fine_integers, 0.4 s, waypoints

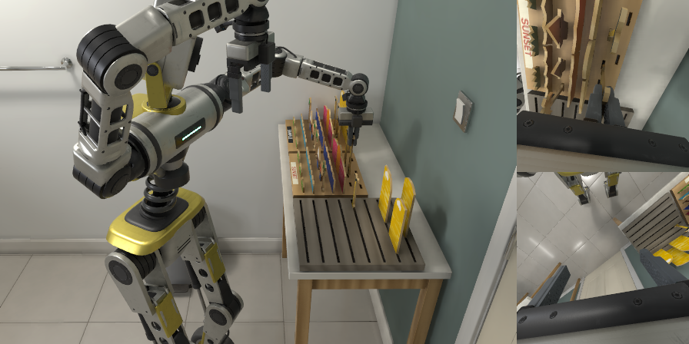R 279 1 558, 0 0 -100, 0 100 0, 110. L 329 607 170, 0 0 -100, 88 47 0, 6. Base. Camera 711 -759 927, -41 74 -54, 88 48 -1
27896,83,55807,2,-31413,-11,11000,32899,60715,16958,16155,26930,20,557,0,0,0

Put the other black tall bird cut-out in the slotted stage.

27905,82,55805,5,-31413,-4,11000,32637,61217,16057,16154,26950,52,0,0,0,-4
